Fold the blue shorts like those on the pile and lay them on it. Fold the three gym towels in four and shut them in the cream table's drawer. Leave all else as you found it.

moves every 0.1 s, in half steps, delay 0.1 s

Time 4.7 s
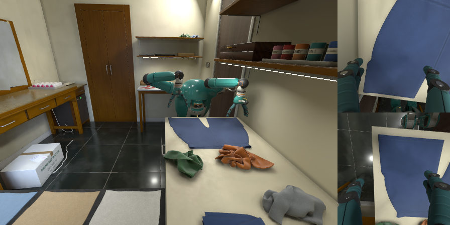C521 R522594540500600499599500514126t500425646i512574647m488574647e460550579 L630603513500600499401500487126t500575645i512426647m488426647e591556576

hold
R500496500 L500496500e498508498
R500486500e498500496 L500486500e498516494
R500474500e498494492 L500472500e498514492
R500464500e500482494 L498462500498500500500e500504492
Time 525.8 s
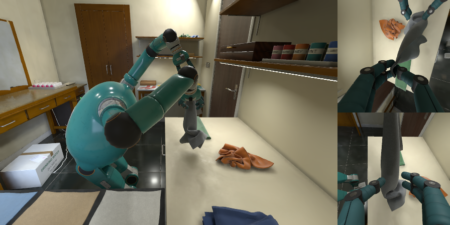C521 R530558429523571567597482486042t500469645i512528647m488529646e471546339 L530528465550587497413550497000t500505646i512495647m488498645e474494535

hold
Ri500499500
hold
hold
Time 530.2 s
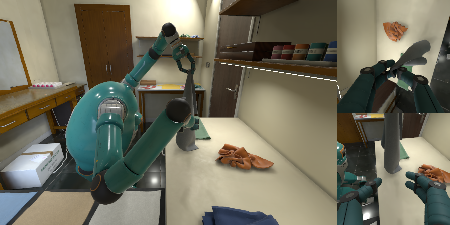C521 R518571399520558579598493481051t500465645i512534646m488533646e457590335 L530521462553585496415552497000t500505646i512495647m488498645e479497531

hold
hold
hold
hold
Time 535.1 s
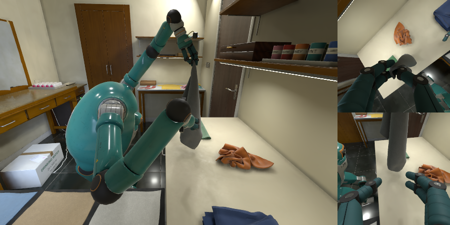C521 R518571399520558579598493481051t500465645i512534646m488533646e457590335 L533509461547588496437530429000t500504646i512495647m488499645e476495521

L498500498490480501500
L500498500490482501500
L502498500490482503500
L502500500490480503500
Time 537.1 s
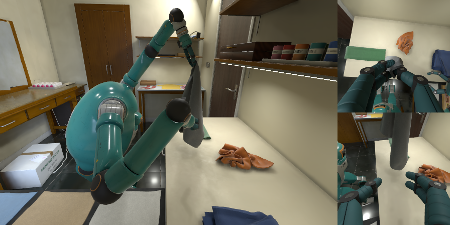C521 R518571399520558579598493481051t500465645i512534646m488533646e457590335 L534509460543590497503495400000t500504646i512495647m488499645e475494517

L502500500492480501500
L500500500490480501500
L500500500490480501500
L500498500492480503500
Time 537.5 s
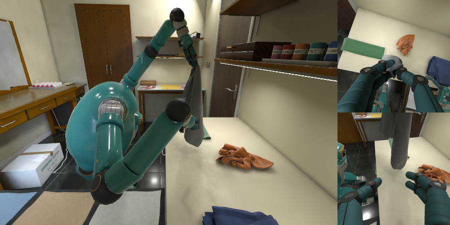C521 R518571399520558579598493481051t500465645i512534646m488533646e457590335 L534509460542591497520487403000t500504645i512495647m488499645e474494516

L500498498492480503500
L502500498490480501500
L502500500490480501500
L500500500492480503500
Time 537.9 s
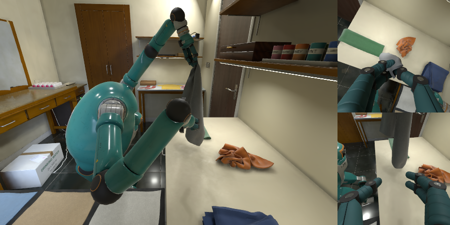C521 R518571399520558579598493481051t500465645i512534646m488533646e457590335 L534509460541591497535481408000t500504645i512495647m488499645e474495515

L500500500492480503500
L500500498492480501500
L502500500492480501500
L500500500492480501500
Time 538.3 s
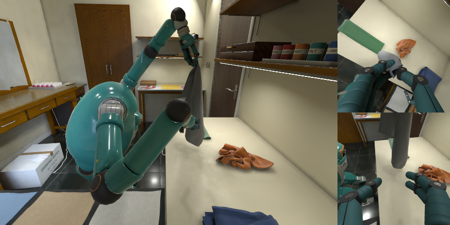C521 R518571399520558579598493481051t500465645i512534646m488533646e457590335 L534509460540591497547477415000t500504645i512495647m488499645e474495514

L500500500492480501500
L500500500490480501500
L502500500490480503500
L502498500492480503500
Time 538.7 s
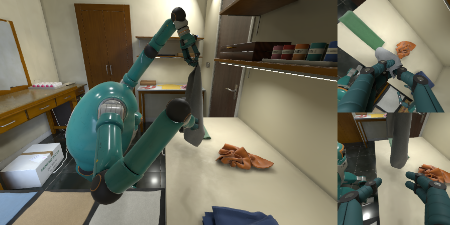C521 R518571399520558579598493481051t500465645i512534646m488533646e457590335 L534509460540592497561471426000t500504645i512495647m488499645e474495514

L500500498492480501500
L500500498492480501500
L502500500492480503500
L502500500492480503500
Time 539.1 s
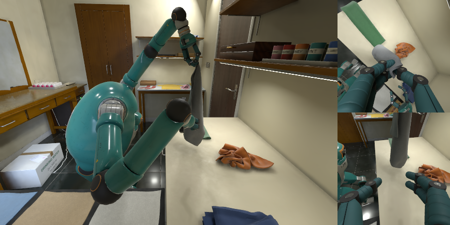C521 R518571399520558579598493481051t500465645i512534646m488533646e457590335 L534509460539592497571468438000t500504645i512495647m488499645e474495513

L500500500492480501500
L500498500492480501500
L500498500492480501500
L500500500492480501500
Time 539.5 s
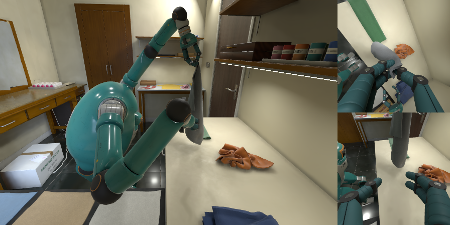C521 R518571399520558579598493481051t500465645i512534646m488533646e457590335 L535509460538592497580465452000t500504645i512495647m488499645e474495512

L500500500492480501500
L502500500494480501500
L500500498496488501500
hold
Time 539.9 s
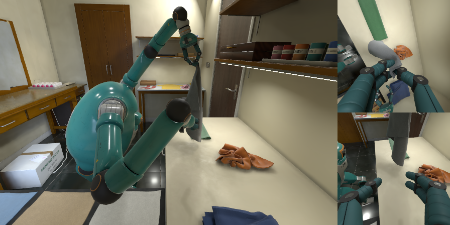C521 R518571399520558579598493481051t500465645i512534646m488533646e457590335 L535509460538593497587464466000t500504645i512495647m488499645e474495511

hold
hold
hold
hold
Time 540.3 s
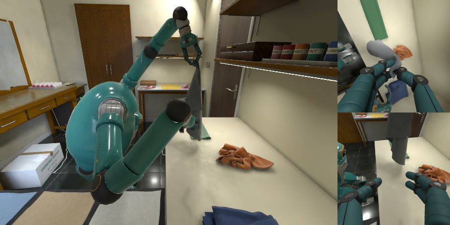C521 R518571399520558579598493481051t500465645i512534646m488533646e457590335 L535509459537593497587464468000t500504645i512495647m488499645e474495511

hold
hold
hold
hold
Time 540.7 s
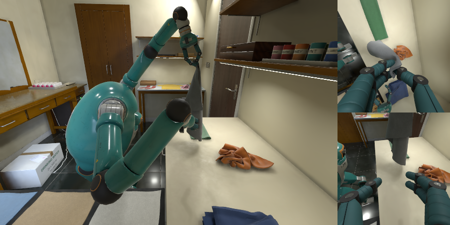C521 R518571399520558579598493481051t500465645i512534646m488533646e457590335 L535509459537593497587464468000t500504645i512495647m488499645e474495511

hold
hold
hold
hold
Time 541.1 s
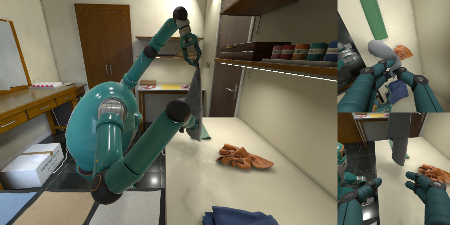C521 R518571399520558579598493481051t500465645i512534646m488533646e457590335 L535509459537593497587464468000t500504645i512495647m488499645e474495511

hold
hold
hold
hold
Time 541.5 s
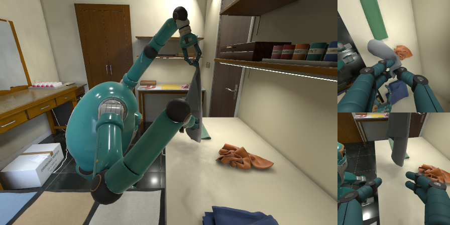C521 R518571399520558579598493481051t500465645i512534646m488533646e457590335 L535509459537593497587464468000t500504645i512495647m488499645e474495511

hold
hold
hold
hold
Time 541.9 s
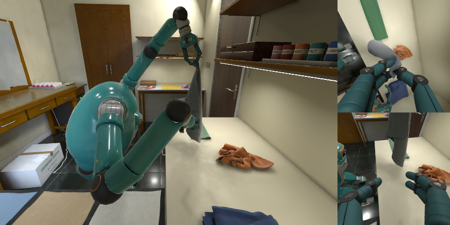C521 R518571399520558579598493481051t500465645i512534646m488533646e457590335 L535509459537593497587464468000t500504645i512495647m488499645e474495511

hold
hold
hold
hold
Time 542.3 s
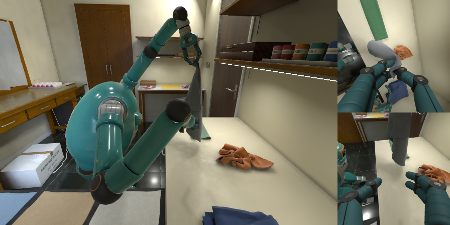C521 R518571399520558579598493481051t500465645i512534646m488533646e457590335 L535509459537593497587464468000t500504645i512495647m488499645e474495511

hold
hold
hold
hold
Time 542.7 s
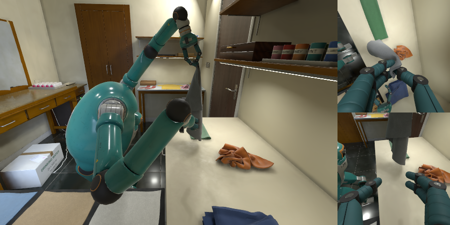C521 R518571399520558579598493481051t500465645i512534646m488533646e457590335 L535509459537593497587464468000t500504645i512495647m488499645e474495511

hold
hold
hold
hold
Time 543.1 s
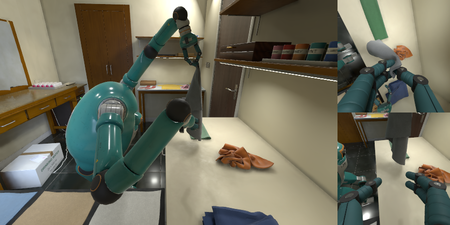C521 R518571399520558579598493481051t500465645i512534646m488533646e457590335 L535509459537593497587464468000t500504645i512495647m488499645e474495511

hold
hold
hold
hold
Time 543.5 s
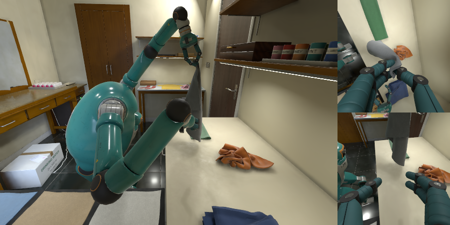C521 R518571399520558579598493481051t500465645i512534646m488533646e457590335 L535509459537593497587464468000t500504645i512495647m488499645e474495511

hold
hold
hold
hold
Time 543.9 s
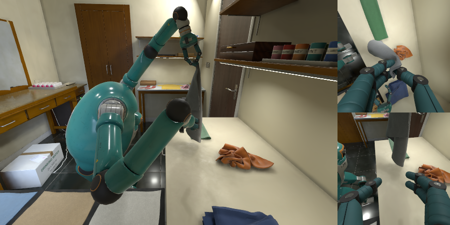C521 R518571399520558579598493481051t500465645i512534646m488533646e457590335 L535509459537593497587464468000t500504645i512495647m488499645e474495511

hold
hold
hold
hold
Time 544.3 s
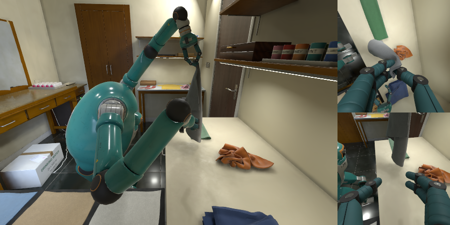C521 R518571399520558579598493481051t500465645i512534646m488533646e457590335 L535509459537593497587464468000t500504645i512495647m488499645e474495511

hold
hold
hold
hold
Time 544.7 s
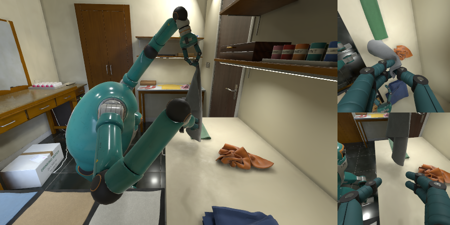C521 R518571399520558579598493481051t500465645i512534646m488533646e457590335 L535509459537593497587464468000t500504645i512495647m488499645e474495511

hold
hold
hold
hold
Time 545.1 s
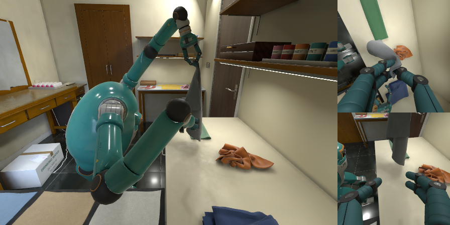C521 R518571399520558579598493481051t500465645i512534646m488533646e457590335 L535509459537593497587464468000t500504645i512495647m488499645e474495511

hold
hold
hold
hold
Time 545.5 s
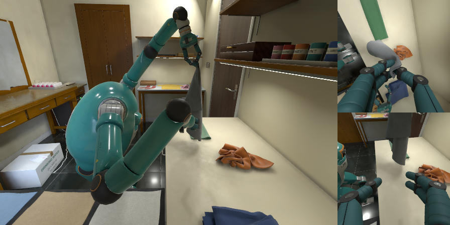C521 R518571399520558579598493481051t500465645i512534646m488533646e457590335 L535509459537593497587464468000t500504645i512495647m488499645e474495511

hold
R500502500
L502502500e497494504
R500502500e494496501 Le497486508
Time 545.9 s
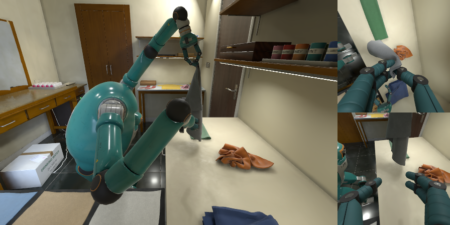C521 R518571399520558579598493481051t500465645i512534646m488533646e457590335 L535509459537593497587464468000t500504645i512495647m488499645e474495511

R500502500e490494503 L500502502e498480516
R500504500e485490504 L502504502e501474520
Re483488506 Le499468520
Re481484507 Le497464520
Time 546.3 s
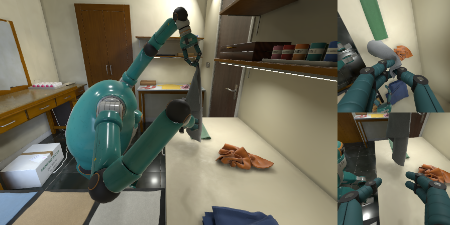C521 R518571399520557579598493481051t500465645i512534646m488533646e455589336 L535510460537593497587464468000t500504645i512495647m488499645e473491514

Re480484509 L500504500500500502500e497464518
Re478480509 L500504500e492462513
Re478478509 Le489464508
Re480482509 Le487470504
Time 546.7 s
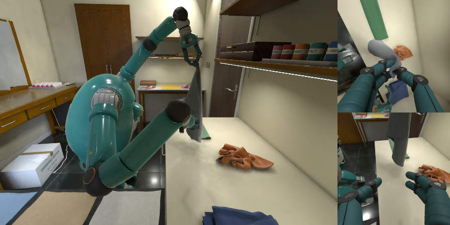C521 R519571399520557580598493481051t500465645i512534646m488533646e451585338 L535510459537593497588464468000t500504645i512495647m488499645e472483517

Re484484510 L500500500e486474502
R500500498e487484508 L500498500e486480498
R498498500e489488504 L498498500e488486496
R500498500e493492503 L498500500e492492499
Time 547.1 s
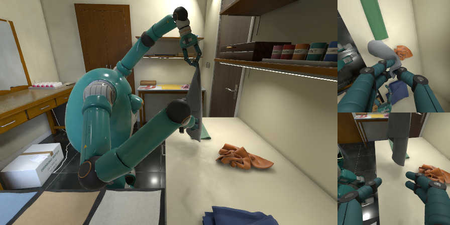C521 R519571399520557580598493481051t500465645i512534646m488533646e447581340 L535510459537593497588464468000t500504645i512495647m488499645e469477517

R500498500
L500494500
R500500500
hold
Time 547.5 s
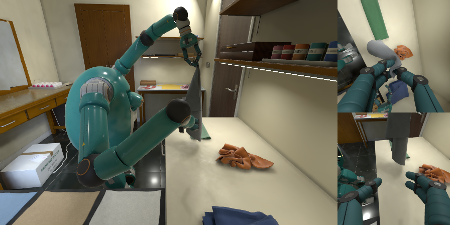C521 R518571399519558579598493481051t500465645i512534646m488533646e446580340 L535510459536593497588465468000t500504645i512495647m488499645e468477517

hold
hold
hold
hold
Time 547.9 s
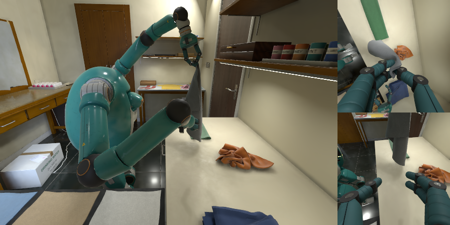C521 R519571399520558579598493481051t500465645i512534646m488533646e447580340 L535510459537593497588464468000t500504645i512495647m488499645e468477517

hold
hold
hold
hold
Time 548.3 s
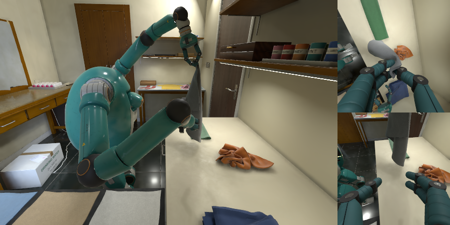C521 R519571399520558579598493481051t500465645i512534646m488533646e447580340 L535510459537593497588464468000t500504645i512495647m488499645e468476517

hold
hold
hold
hold
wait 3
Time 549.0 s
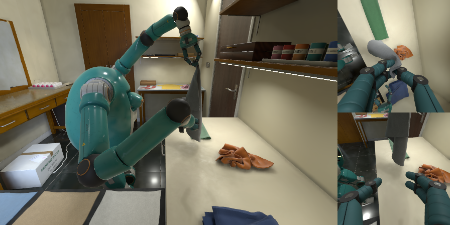C521 R519571399520558579598493481051t500465645i512534646m488533646e447580340 L535509459537593497588464468000t500504645i512495647m488499645e468476517

hold
hold
hold
hold
